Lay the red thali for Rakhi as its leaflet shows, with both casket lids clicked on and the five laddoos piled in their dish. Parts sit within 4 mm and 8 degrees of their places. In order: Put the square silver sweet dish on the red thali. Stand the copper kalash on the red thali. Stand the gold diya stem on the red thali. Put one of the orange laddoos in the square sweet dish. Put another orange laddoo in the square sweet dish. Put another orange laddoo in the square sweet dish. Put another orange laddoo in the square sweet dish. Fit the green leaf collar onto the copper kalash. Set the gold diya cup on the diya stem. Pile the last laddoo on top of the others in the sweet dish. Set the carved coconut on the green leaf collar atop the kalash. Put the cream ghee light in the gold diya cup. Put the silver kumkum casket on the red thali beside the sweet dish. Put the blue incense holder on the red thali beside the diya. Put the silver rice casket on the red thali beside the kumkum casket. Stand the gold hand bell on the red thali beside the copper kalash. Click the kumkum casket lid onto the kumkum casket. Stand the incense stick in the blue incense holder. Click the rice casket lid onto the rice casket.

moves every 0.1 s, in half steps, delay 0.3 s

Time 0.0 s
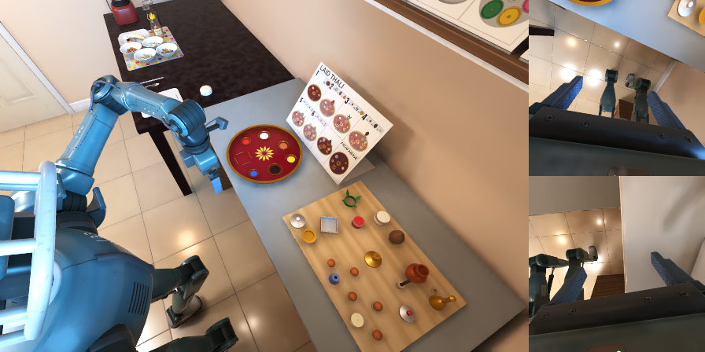C555 R533666203500600499558499418110e476612154 L461644349501600500558499418110e398606388

hold
B503501504
B512505513
B525511525
B538517537
B548521548
B554525556
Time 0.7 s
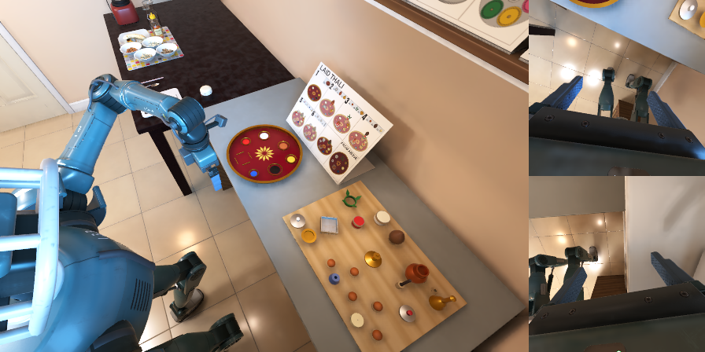C555 R539666215500600500561499421110e482612161 L460644357501600500561500421110e396606392

B558527561
B559528562
B558528561
B554526556
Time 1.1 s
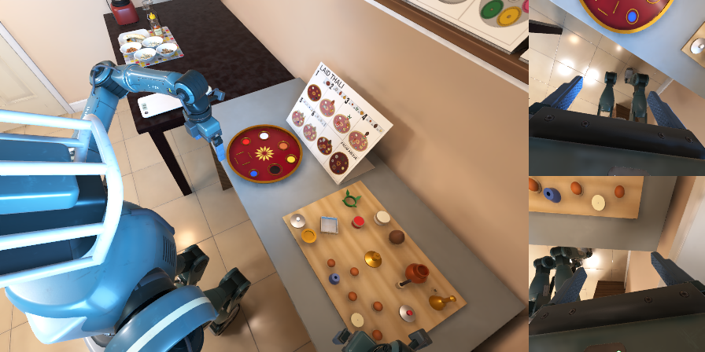C555 R555666254500600499572499430110e508612195 L457644384501600500572500430110e387606411

B547522549
B538516539
B526511528
B514506515
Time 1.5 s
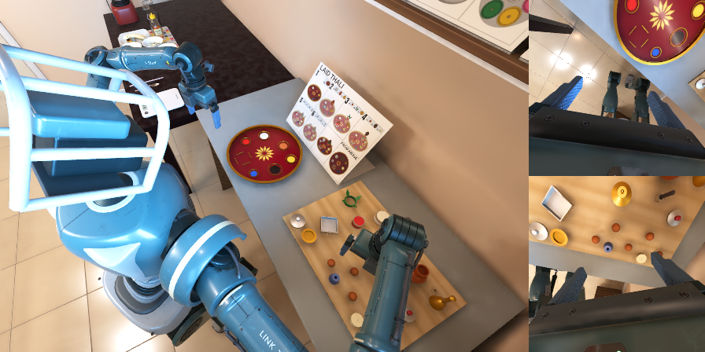C555 R566666302500600499582499443110e529612236 L448645414501600500582499443110e375606429

hold
hold
hold
hold
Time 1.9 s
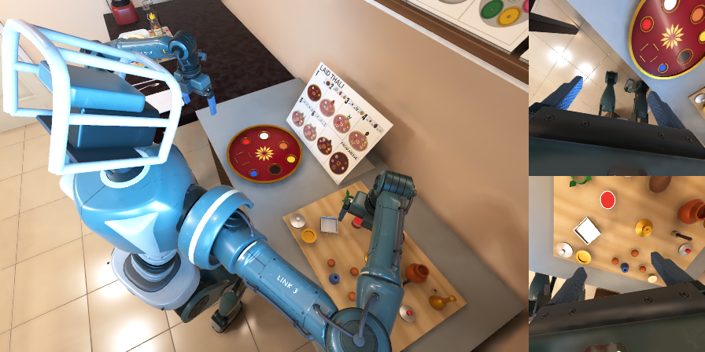C555 R568666318501600499585499448110e535612249 L444645423501600500585499448110e370606434

hold
hold
hold
R500500500500502500500
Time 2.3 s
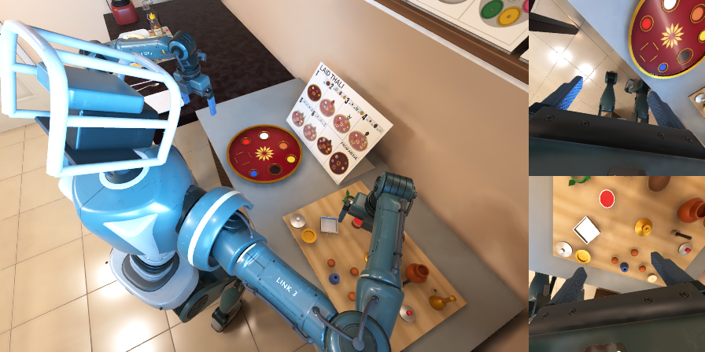C555 R568666317500600499585499447110e535612249 L444644422501600500585499447110e370606434

R498502502500506500500
R495504503502516502500e502514498
R493506505502526502500
R493508507502536502500e508524503
R490510511499544504500e510532501
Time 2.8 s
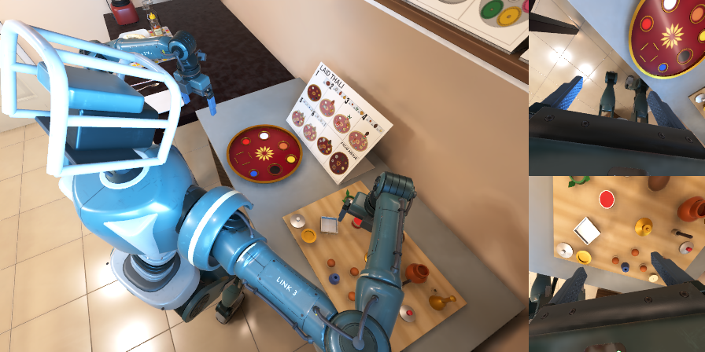C555 R567667317500600500582500443110e535613249 L444644423501600500585499448110e370606434

R489510517501552504500e513534508
R487510518499556504500e513534508
R487506522499558504500e515534510
R488502525498558502500e518528517
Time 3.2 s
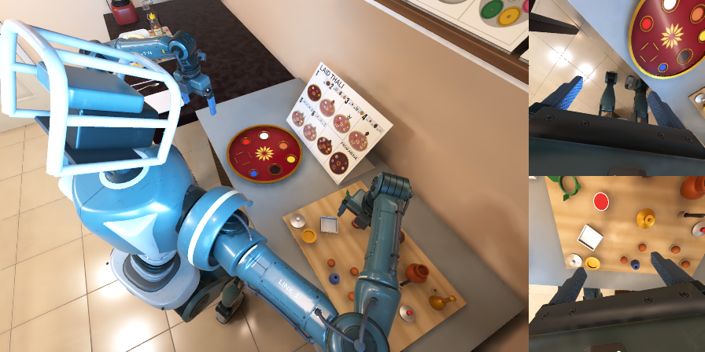C555 R565668319498600501561502421110e537618249 L444644422501600500585499447110e370606434

R488500525498556502500e518524517
R489498523498552500500e517520519
R491496521498548498500e515514518
R493496517496540497500e515508518
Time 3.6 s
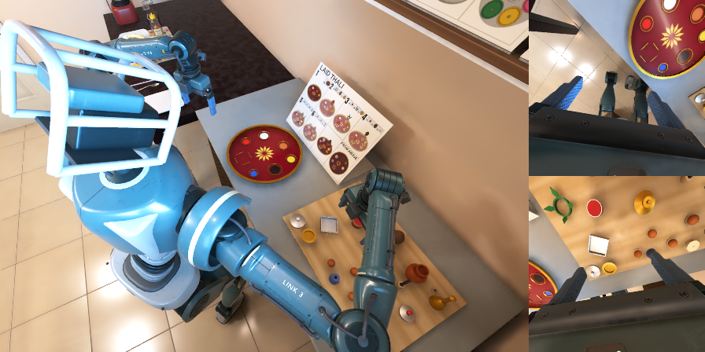C555 R563669324497600501524502403110e540625253 L444644423501600500585499448110e370606434

R496496516498532498500e512506516
R498496512498524498500e508504511
R499496506500514498500e505502507
R500498502
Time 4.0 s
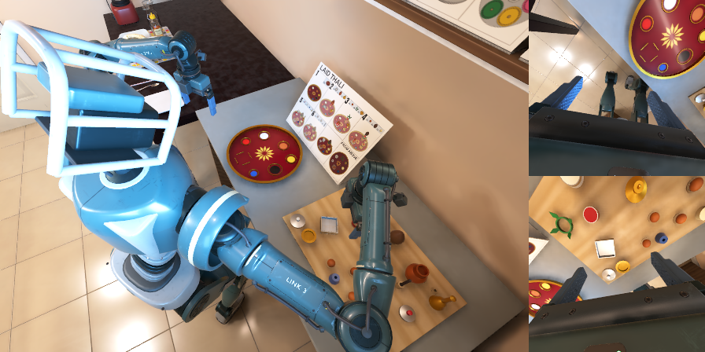C555 R561668328499600500495500400110e542627256 L444644423501600500585499448110e370606434

hold
hold
hold
R495514509500500502471
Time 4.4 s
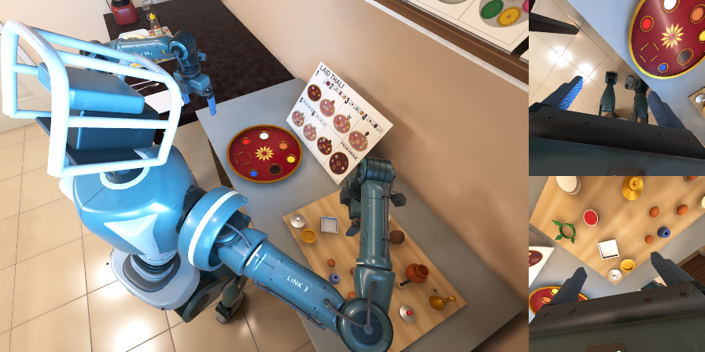C555 R561668329500600500489500401110e543627257 L444644422501600500585499448110e370606434

R489532519
R483554530
R481566534
R484570528
R491564519500502500500
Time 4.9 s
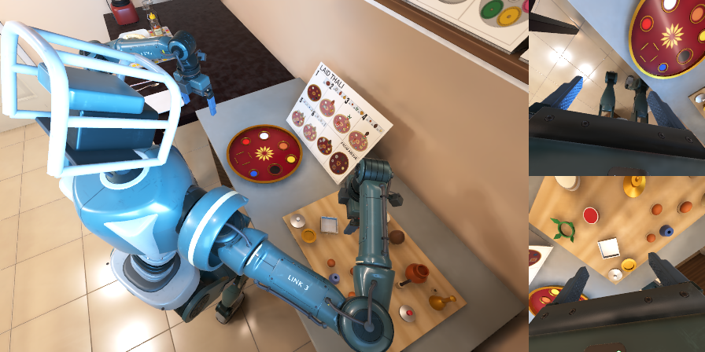C555 R560672331499600500488500401093e544627259 L444644423501600500585499448110e370606434

R497548510
R498532502
R498516500
hold
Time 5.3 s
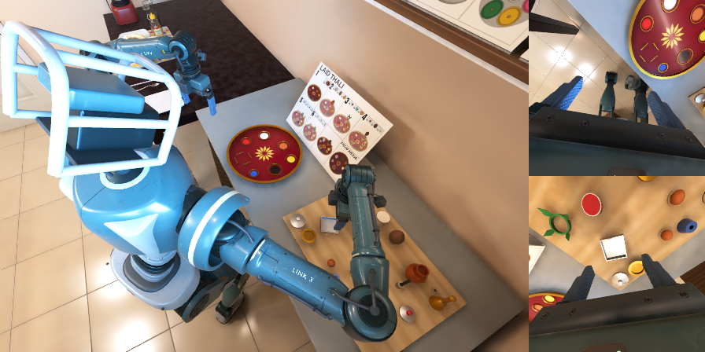C555 R557687337499600500488500401081e546628262 L444644423501600500585499448110e370606434

hold
hold
R501520506
R501540510
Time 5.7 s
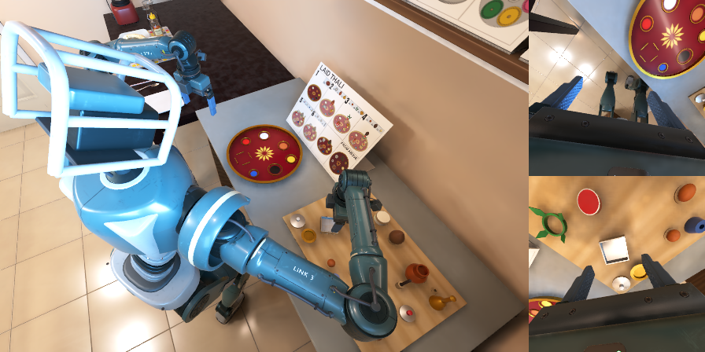C555 R556689337499600500488500401081e546628262 L444644423501600500585499448110e370606434

R499556508498500498500
R500558502
R500556500
R502548500
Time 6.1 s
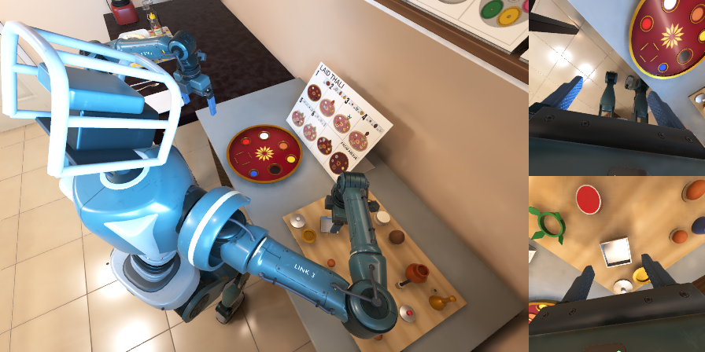C555 R556696338500600500488500401081e547629264 L444644423501600500585499448110e370606434

R500536500
R500524500
R500514500
hold
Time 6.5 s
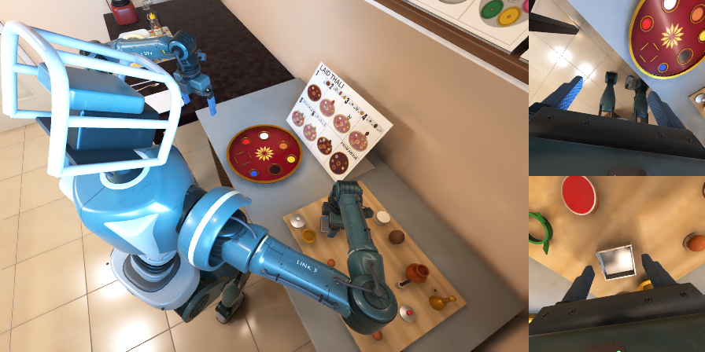C555 R556706338500600499488499401081e548630266 L444644423501600500585499448110e370606434

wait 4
R500498500
hold
hold
hold
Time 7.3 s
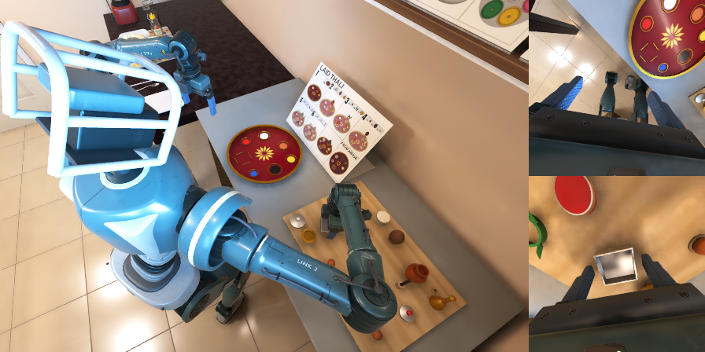C555 R556708338500600500488500401081e548631266 L444644423501600500585499448110e370606434

R500502500500500500470
R498504500
hold
hold
hold
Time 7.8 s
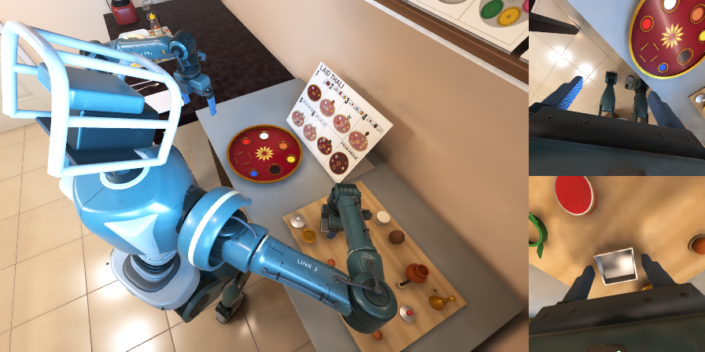C555 R556708338500600500488500401070e548631266 L444644423501600500585499448110e370606434

hold
R500476500 L480504497
R498452500 L456508496
R491438509500500500490 L428512491
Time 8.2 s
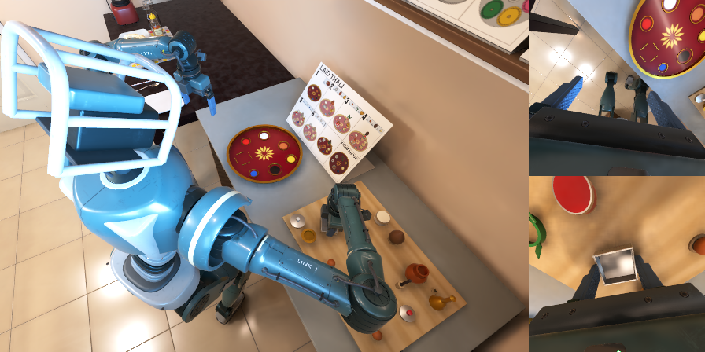C555 R556708338500600500488500401058e548631266 L444644422501600500585499448110e370606434

R479442521500498500500 L412514491
R455454544500494500500e517500533 L402516490
R434466565500488500500e528500559 L399518489
R421478579500484500500e534500584 L399518487
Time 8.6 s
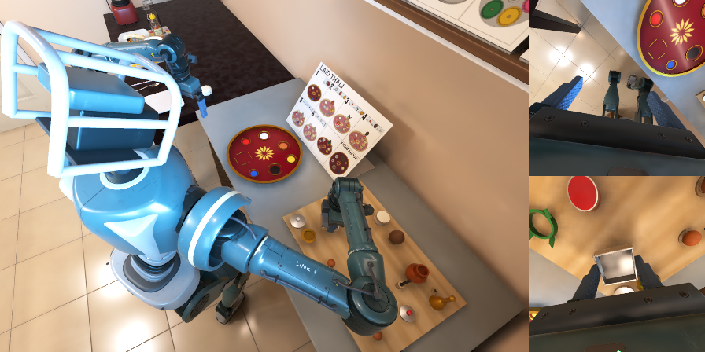C555 R554697340500600500489500401058e548630266 L431647421501600501585499448110e358609432

R417484583500484500500 L399518487
R417486583500482500500 L399518489
R415488582500480500500 L400516489
R417492583500480500500 L411516489
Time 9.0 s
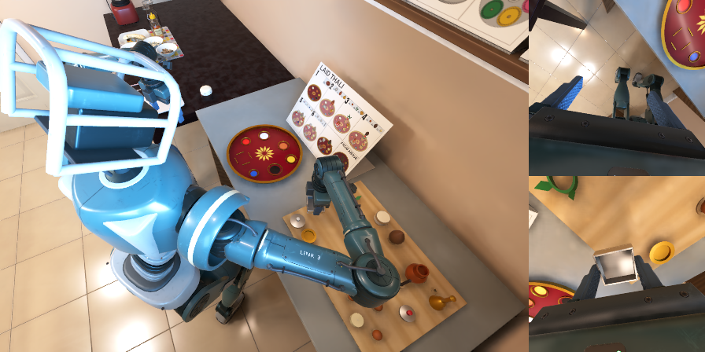C555 R539692355501600500498500400058e554630281 L410650419501600501585499448110e337616423

R417494583500480502500 L425514491
R417494583500478502500e490502620 L444510494
R417496585502478500500e480498620 L462506496
R417498583502478500500e470498617 L482502499
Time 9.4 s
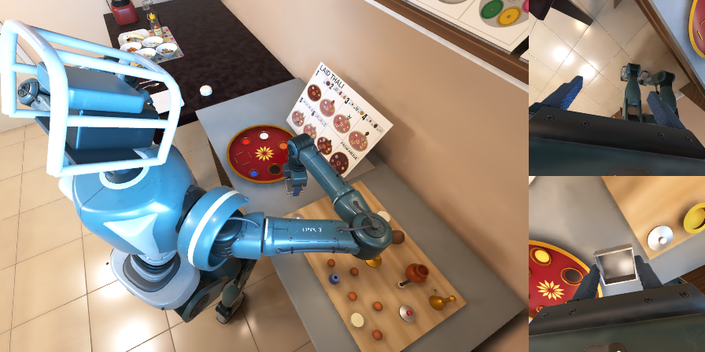C555 R522690372501600499512499401058e556631305 L391654417501600501585499448110e320624408

R417502583500478500500
R417504583500480500500
R417508585502480500500
R417512583502482500500
